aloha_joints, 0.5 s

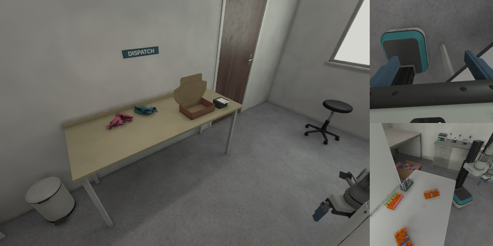R joints 46 21 120 0 38 -46, 364 -315 263, 0 0 -100, 0 -100 0, 110. Torso joints 574. Base. Camera 10 166 873, 81 14 -57, 18 -98 0
[0.803, 0.370, 2.103, 0.001, 0.669, -0.804, 1.00, 0.574, 0.000, 0.000, 0.000]

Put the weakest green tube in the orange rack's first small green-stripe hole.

[0.804, 0.370, 2.103, 0.002, 0.669, -0.806, 1.00, 0.574, 0.120, -0.009, -0.253]
